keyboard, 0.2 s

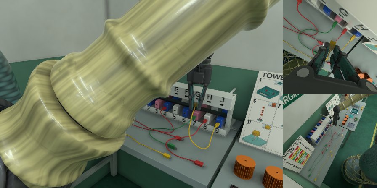R 211 280 672, 0 100 0, 93 0 -35, 15. Base. Camera 435, 1 34 94, 100 -2 0

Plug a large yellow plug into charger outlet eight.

> d22 r5 w3 e11 x7
